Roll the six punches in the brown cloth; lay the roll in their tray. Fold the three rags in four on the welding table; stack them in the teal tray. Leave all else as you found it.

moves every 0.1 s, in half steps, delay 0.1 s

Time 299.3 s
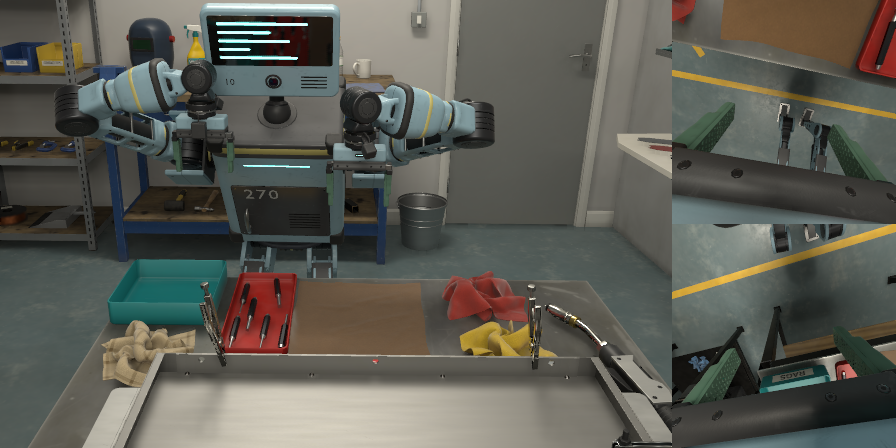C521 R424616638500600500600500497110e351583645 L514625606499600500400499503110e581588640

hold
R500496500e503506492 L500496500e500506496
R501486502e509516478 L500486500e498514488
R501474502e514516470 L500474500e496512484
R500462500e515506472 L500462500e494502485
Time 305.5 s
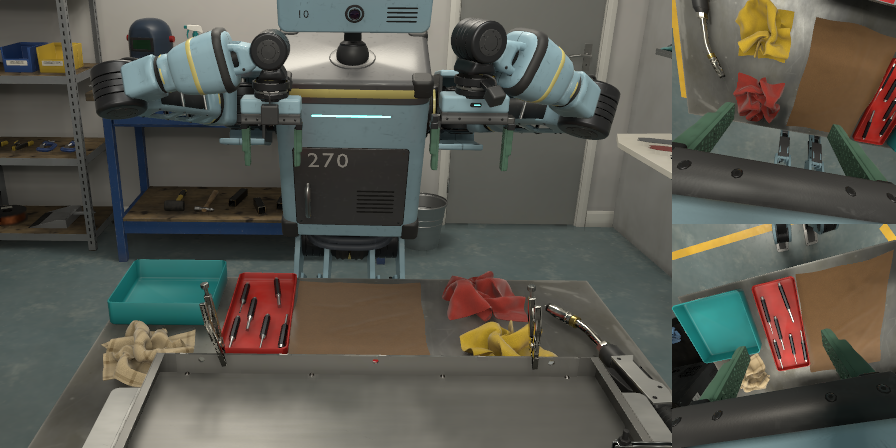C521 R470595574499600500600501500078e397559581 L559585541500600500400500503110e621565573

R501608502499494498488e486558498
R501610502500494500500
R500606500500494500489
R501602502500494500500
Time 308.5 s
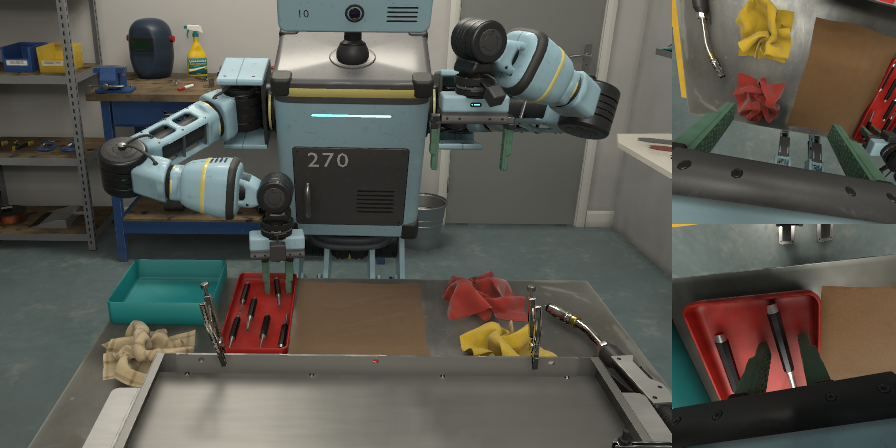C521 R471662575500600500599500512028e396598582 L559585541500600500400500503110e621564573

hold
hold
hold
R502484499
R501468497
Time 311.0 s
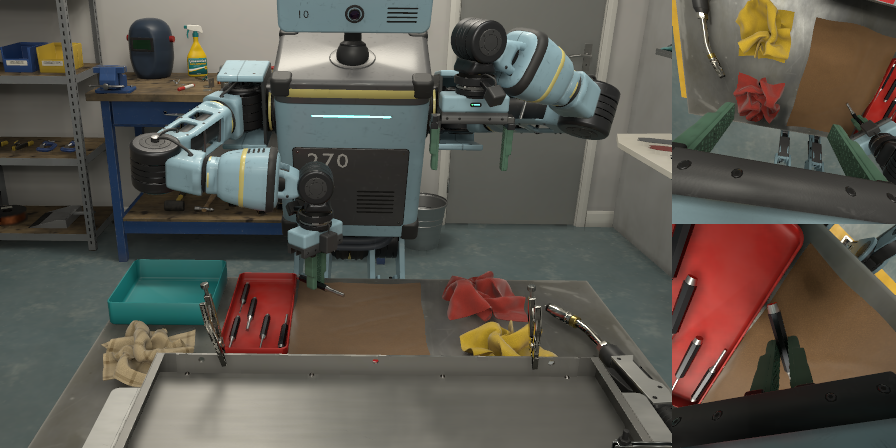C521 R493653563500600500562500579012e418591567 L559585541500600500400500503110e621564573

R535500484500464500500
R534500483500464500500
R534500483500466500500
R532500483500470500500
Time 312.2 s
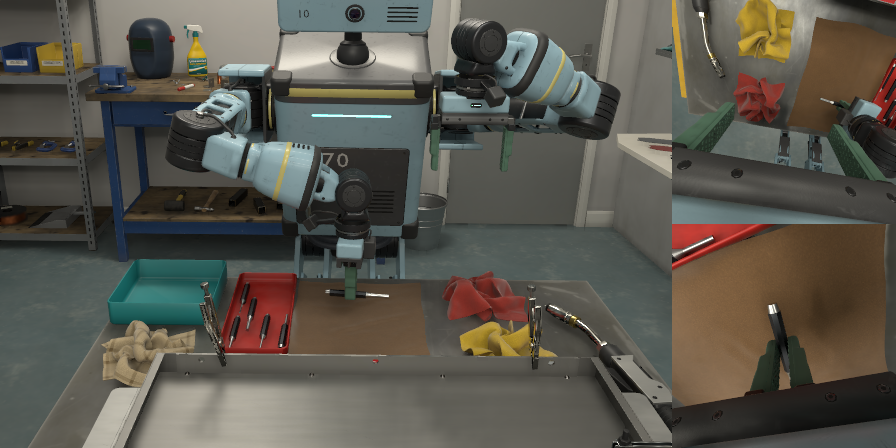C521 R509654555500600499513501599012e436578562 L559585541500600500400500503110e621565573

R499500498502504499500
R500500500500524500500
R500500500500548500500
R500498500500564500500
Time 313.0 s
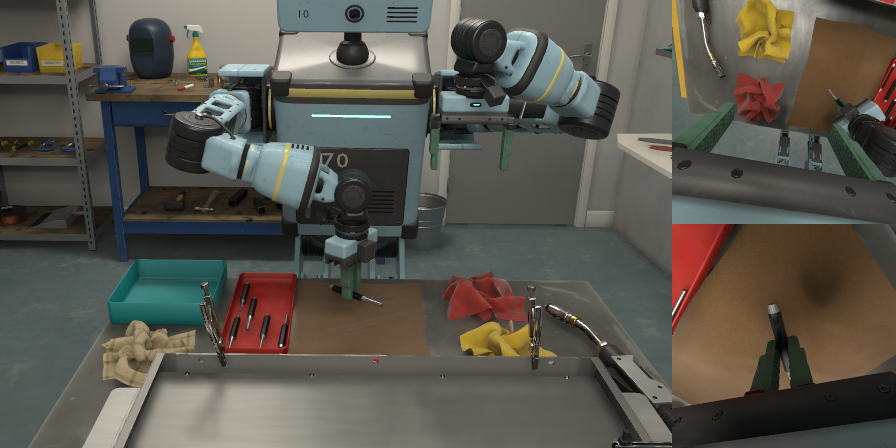C521 R509654555499600500567500574012e436579562 L559585541500600500400500503110e621564573

R501500502502592499500
R500498500500596500500
R500500500500596500500e500498500
R500500500499596498500
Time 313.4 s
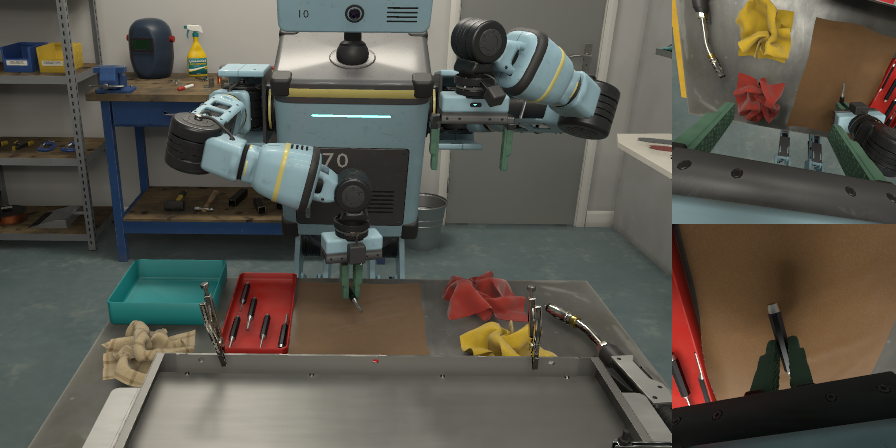C521 R509654555499600500600501506012e435579562 L559585541500600500400500503110e621564573

R500498500499594498500
R500498500500592500500
R500500500500588500500
R500500500500582500500e500500500
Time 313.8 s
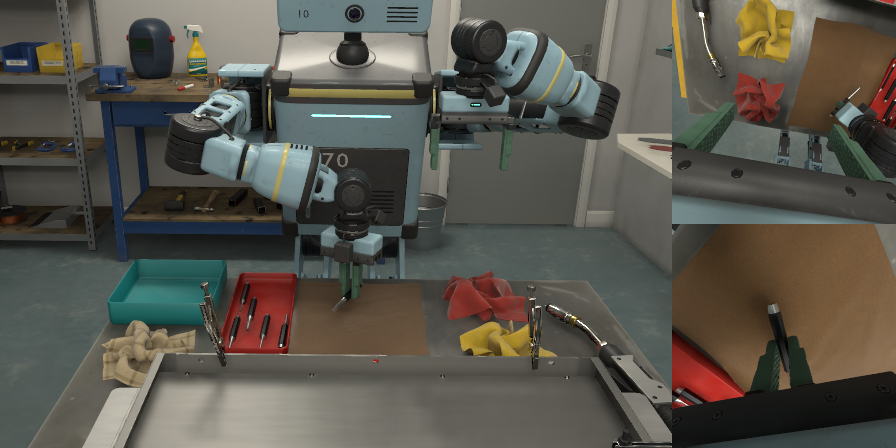C521 R509654555500600500585500447012e435580562 L559585541500600500400500503110e621564573

R500500500500576500500
R500500500499570498500
R500500500499558498500
R500498500500534500500
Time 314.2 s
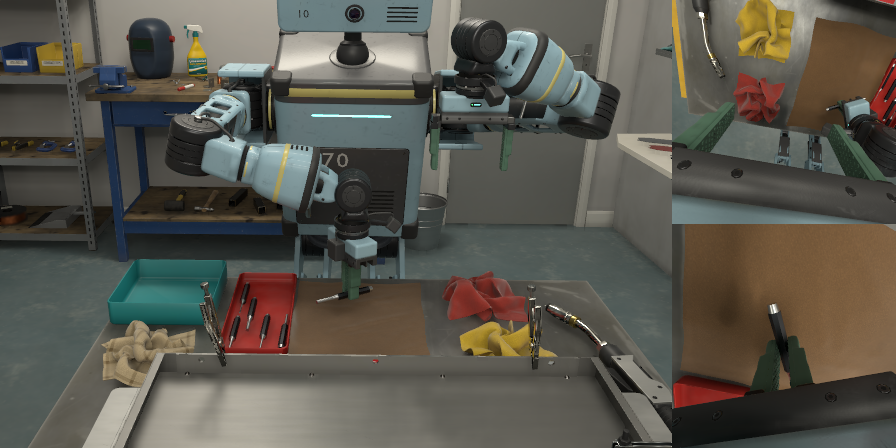C521 R509654555500600500538500407012e435581562 L559585541500600500400500503110e621564573

R500500500500512500500
R500500500500502500500
hold
R502500499500502500500
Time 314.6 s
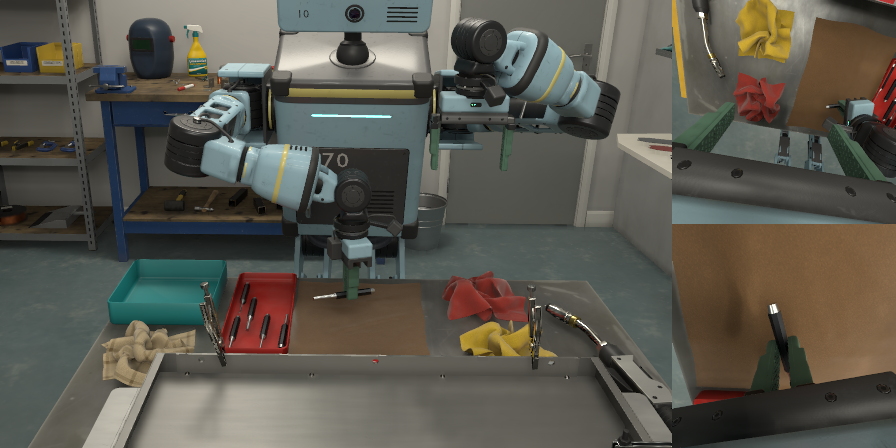C521 R509654555500600500528500404012e435581562 L559585541500600500400500503110e621564573

R508502498500510500500
R514504497500518500500
R518508495500524500500
R520510492500528500500
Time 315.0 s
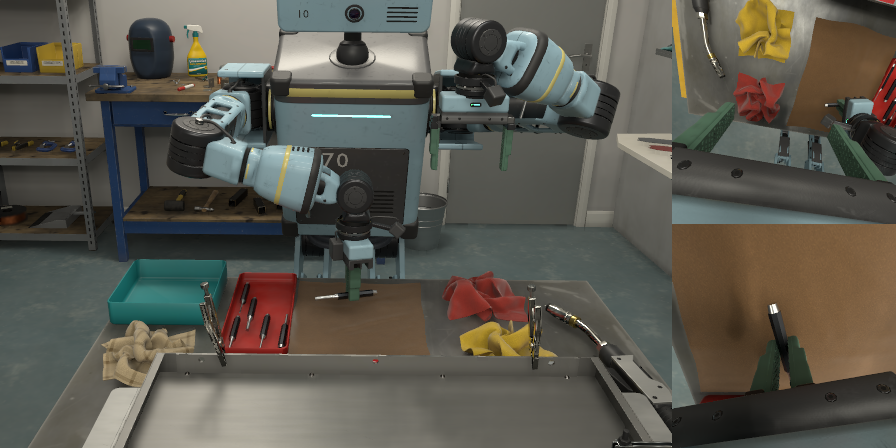C521 R510654554500600500521500402012e436582562 L559585541500600500400500503110e621564573

R520512492500528500500e526504498
R519512493499526498500
R513514495499518498500
R506516499500510500500
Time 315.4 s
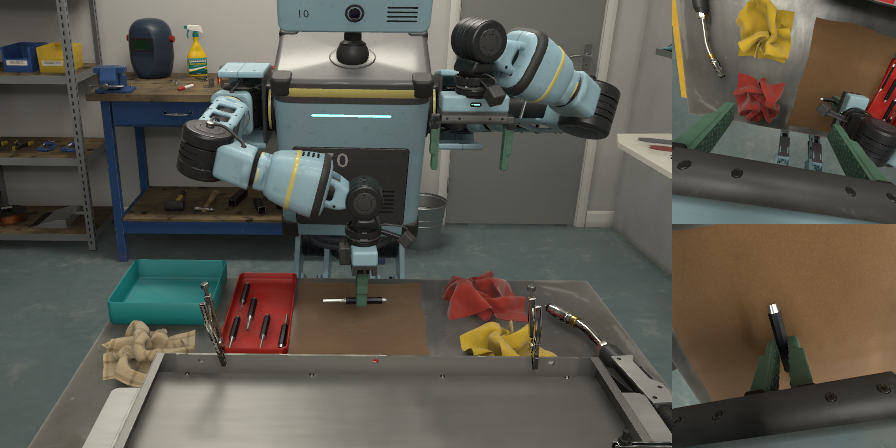C521 R514657552500600500501500400012e441583562 L559585541500600500400500503110e621564573

R503518501
R500518500
R500516500
R500512500
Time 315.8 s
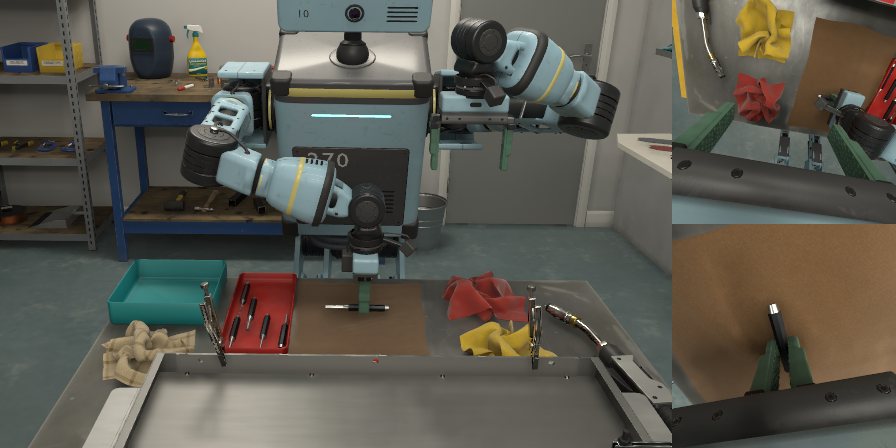C521 R515661552500600500497500400012e442586562 L559585541500600500400500503110e621564573

hold
R500502500
hold
hold
R500500500500500500510
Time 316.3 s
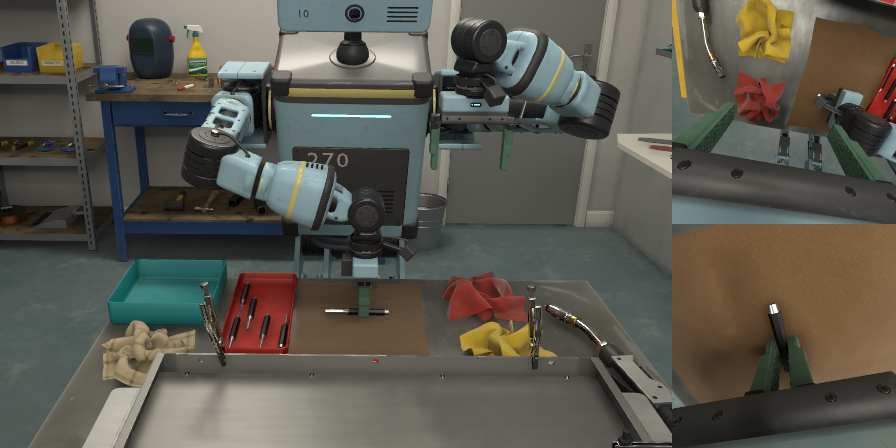C521 R515663552500600500497500400012e443587562 L559585541500600500400500503110e621564573

R500500500500500500507
hold
hold
hold
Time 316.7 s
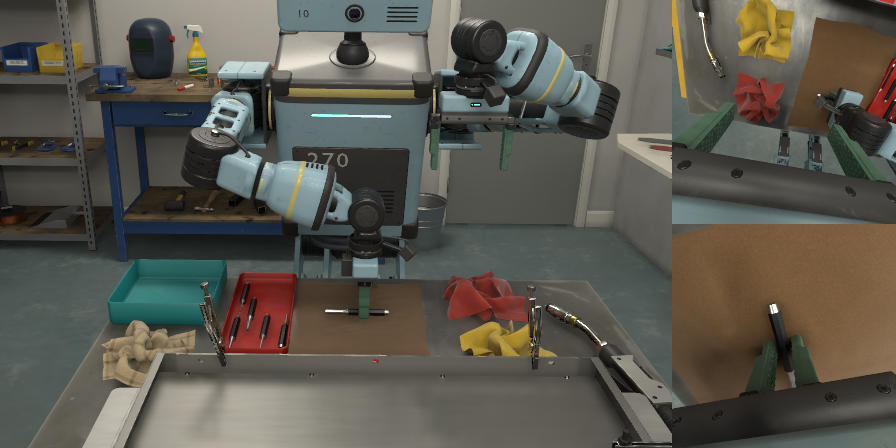C521 R515663552500600500497500400019e443587562 L559585541500600500400500503110e621564573

hold
R500488500
R500476500
R500468500
R500470500
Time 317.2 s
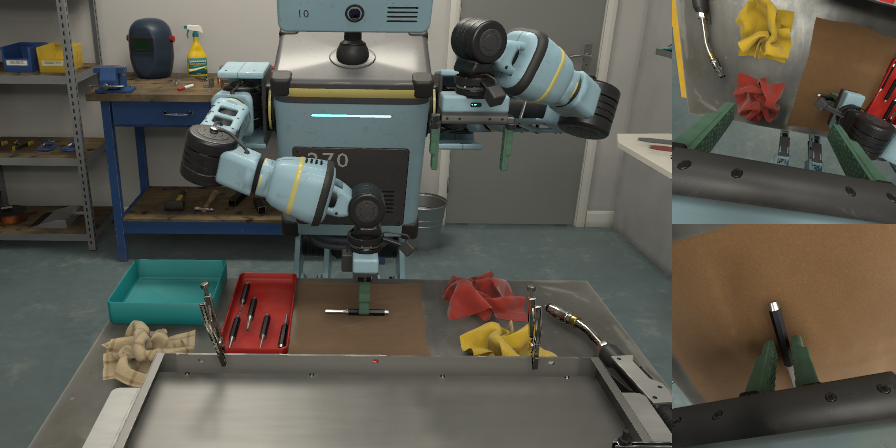C521 R515658552500600500497500400019e442584562 L559585541500600500400500503110e621564573

R499478498
R497486499500498500500
R494492501500494500500
R489494501500490500500
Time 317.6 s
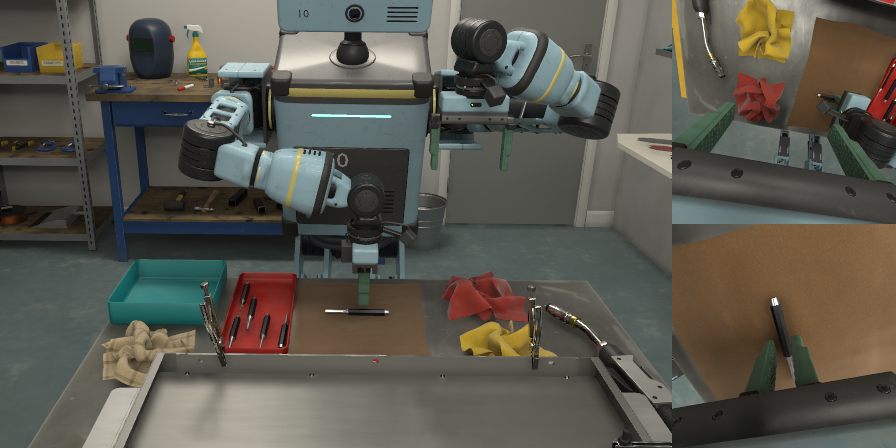C521 R515655552500600500498500400019e441583561 L559585541500600500400500503110e621564573

R484494499500488500500
R480494497500484500500
R477496499500480500500
R473496500501476502500
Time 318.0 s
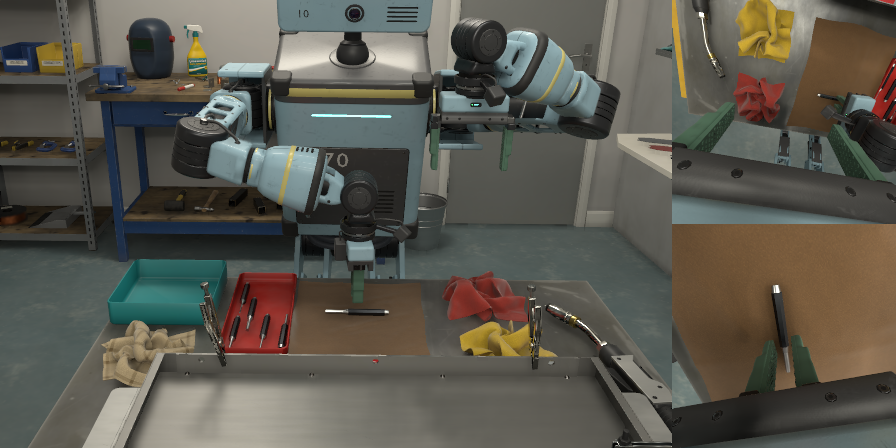C521 R511654552500600500509500400019e438582562 L559585541500600500400500503110e621564573

R469496500501474502500
R468496499500472500500
R465496498500470500500
R462496500500468500500
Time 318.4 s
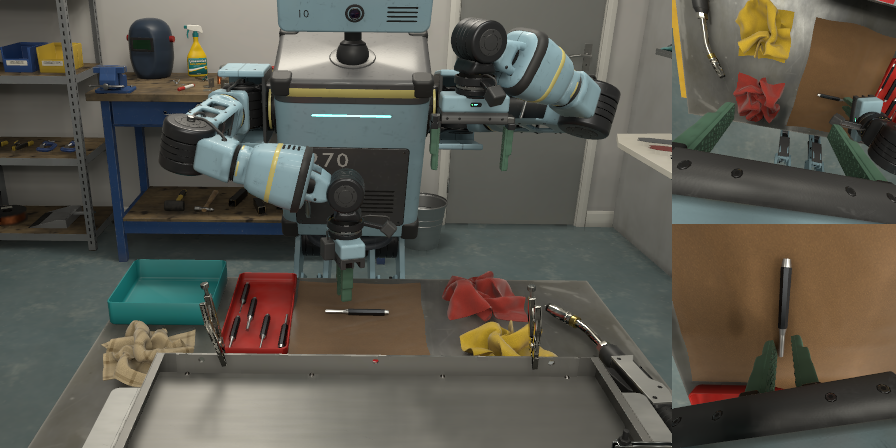C521 R505653552500600500528500404019e432580563 L559585541500600500400500503110e621564573

R459496499500466500500
R459496499500464500500
R459498499501464502500
R456498498501464502500
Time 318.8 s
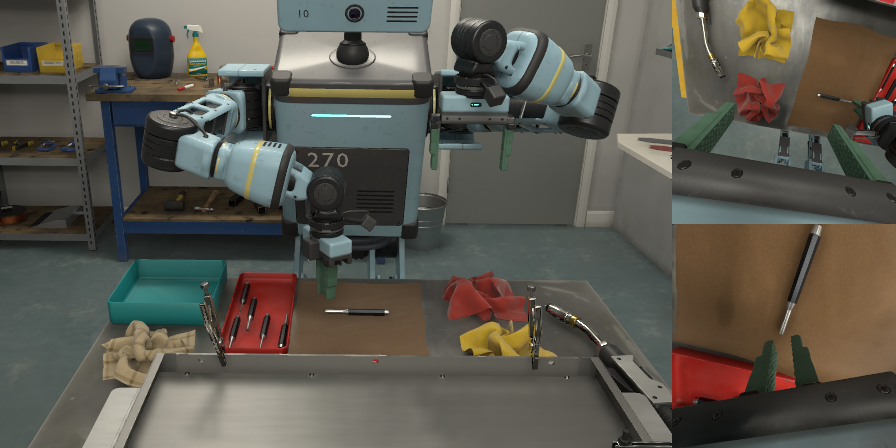C521 R495652552500600500555500417019e422579565 L559585541500600500400500503110e621564573

R454498499500462500500
R454498499500462500500
R454498499501462502500e463488515
R456498498501462502500e464488517
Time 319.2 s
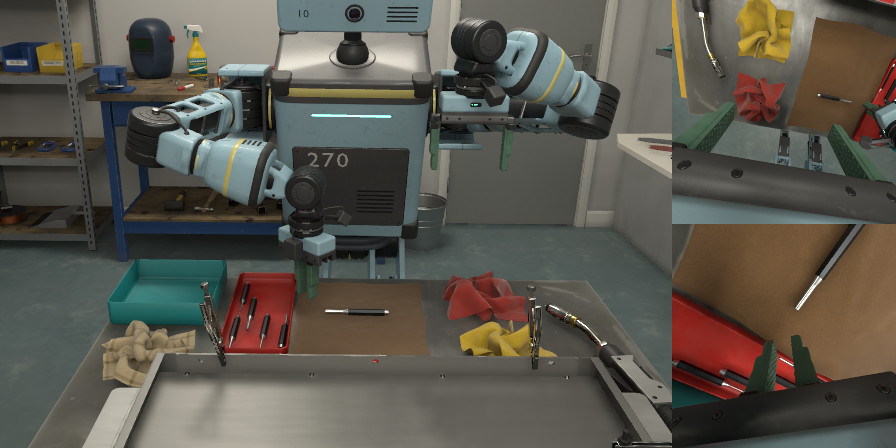C521 R485652552500600500576500435019e413577569 L559585541500600500400500503110e621564573

R457498500500464500500e463492519
R457498500500464500500
R457500500501464502500
R459500499501466502500
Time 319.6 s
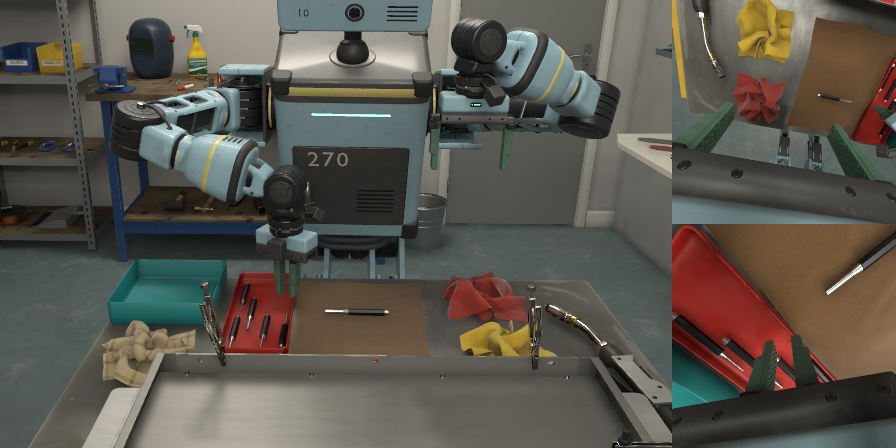C521 R477651552500600500590500456019e407576572 L559585541500600500400500503110e621564573

R461500498500468500500
R463498499500470500500
R466498500500472500500
R469500500500476500500
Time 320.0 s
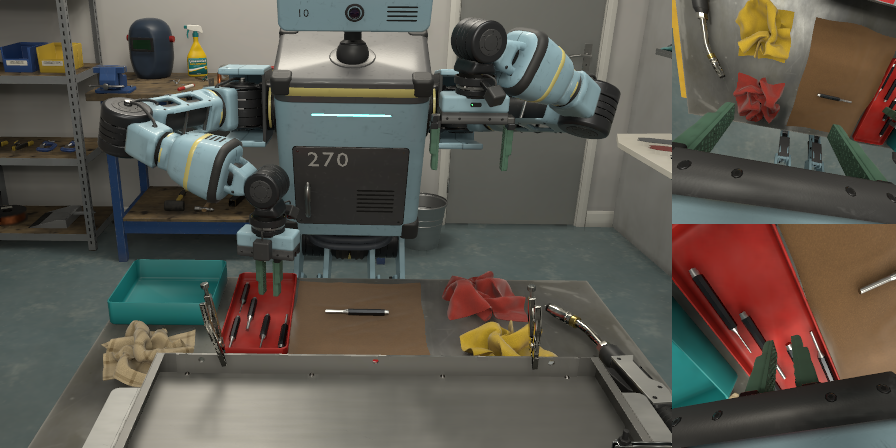C521 R469651552500600500598500478019e400576576 L559585541500600500400500503110e621564573

R469506500500478500500
R473512500501478502500
R479522502501482502500
R485530501500488500500
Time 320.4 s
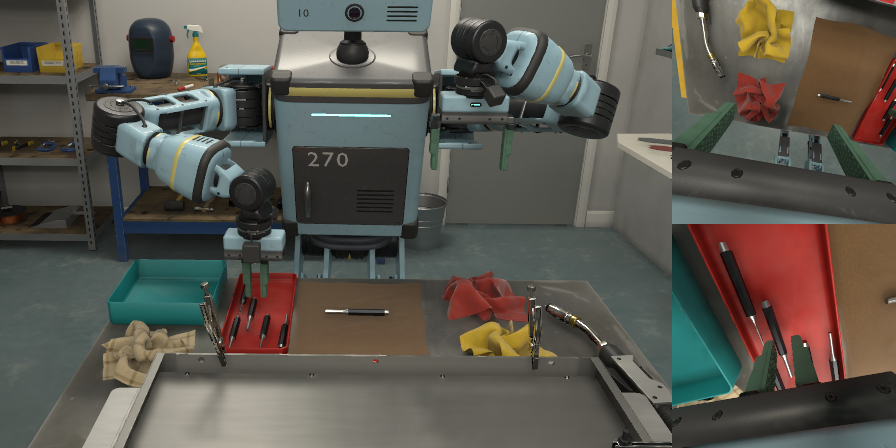C521 R462654552500600500600500496019e395577580 L559585541500600500400500503110e621564573

R491530500
R497526499
R500522500500500500500
R500518500
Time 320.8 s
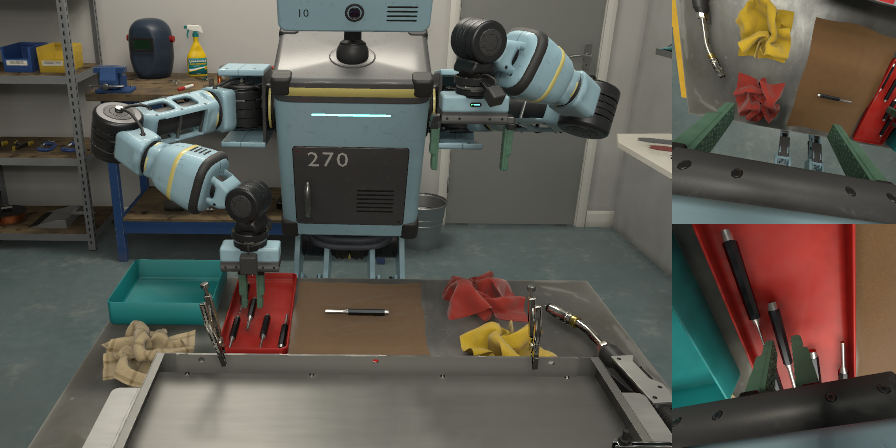C521 R461659552500600500600500499019e394579581 L559585541500600500400500503110e621564573

R500512500
R500508500
hold
hold
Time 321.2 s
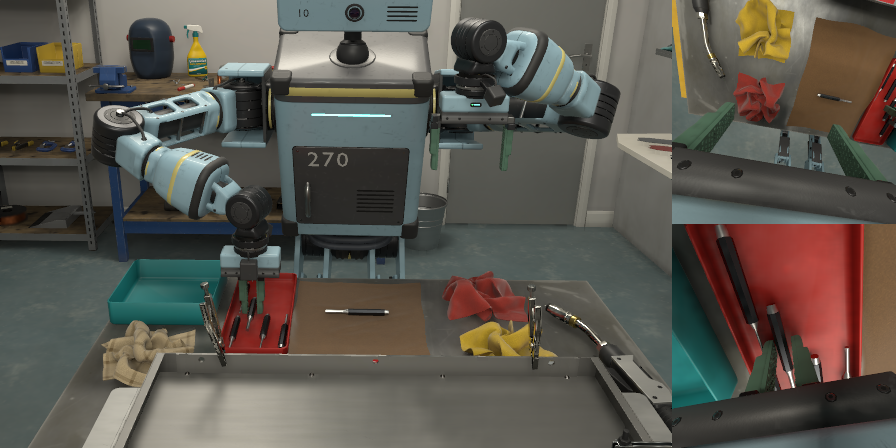C521 R461661552500600500600500499019e395581580 L559585541500600500400500503110e621564573

hold
R500500500500500500481
hold
hold
hold
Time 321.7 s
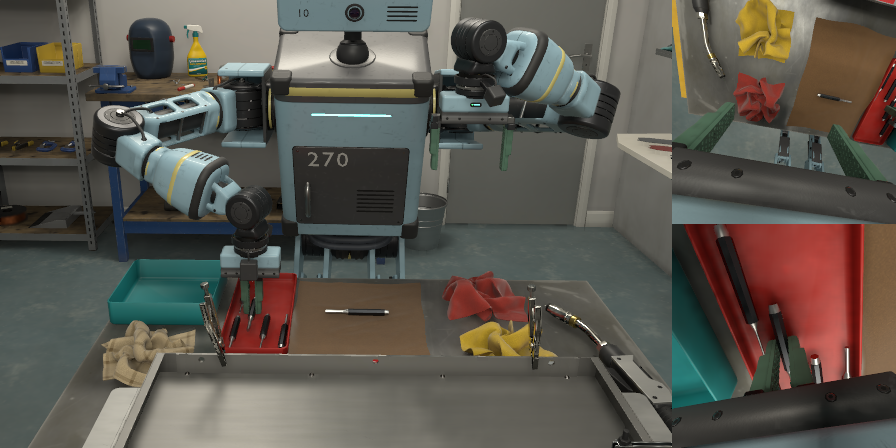C521 R461661552500600500600500499012e395581580 L559585541500600500400500503110e621564573

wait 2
R500484500
R502466499e498476501
R502454499500502500500
R503458501500504500500
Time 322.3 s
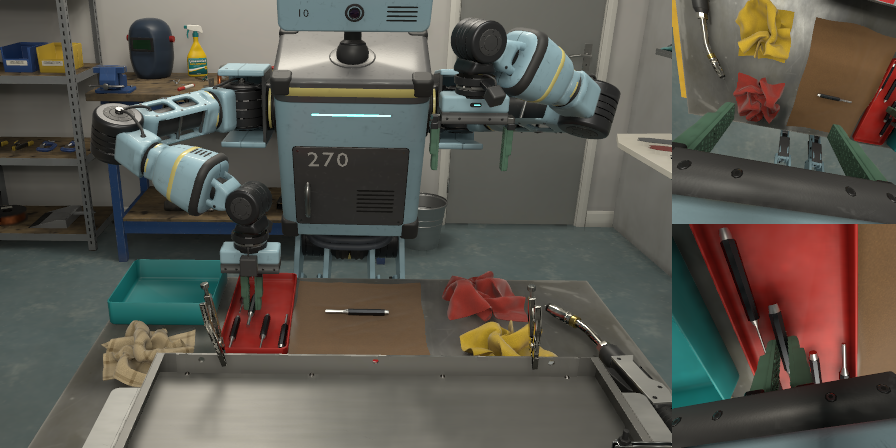C521 R461658552500600500600500499012e394579581 L559585541500600500400500503110e621564573

R504472500500506500500
R507488501500506500500
R512494501500508500500
R514496502500512500500
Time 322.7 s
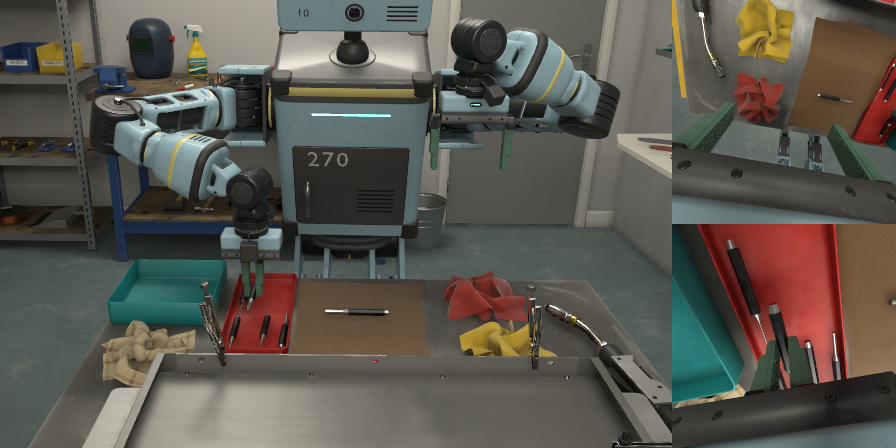C521 R462652552500600500600500495012e394576581 L559585541500600500400500503110e621564573

R519496502500516500500
R522498502500520500500
R526498502500522500500
R529498503500524500500
